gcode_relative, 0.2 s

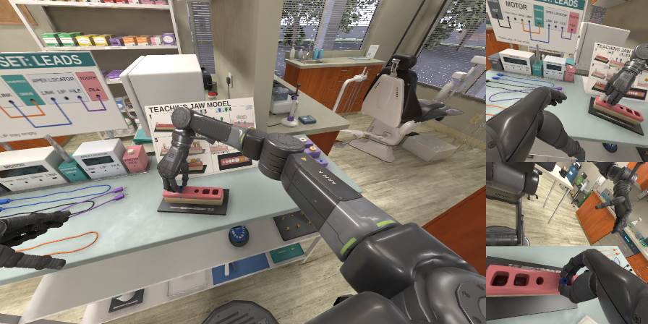R 499 37 82, -1 1 -100, -66 75 1, 13, tips 15 33 125, 24 61 126, 6 61 126, -9 40 65, -22 39 59. L 357 267 172, 18 -68 -71, -97 -26 0, 96, tips 15 12 123, 21 -106 124, 4 -106 125, -13 -107 122, -28 -104 102. Base. Head -21 39. Camera 91 -27 512, 70 -27 -66, -35 -94 2

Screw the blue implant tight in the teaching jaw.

T1 G91 G1 X0.0 Y0.0 Z0.0 A0.0 B0.0 C0.0 S0.0
T1 M100 (thumb) 0.1 2.8 -1.9
T1 M100 (index) 0.2 -0.2 -1.6
T1 M100 (middle) 0.0 -0.1 -1.7
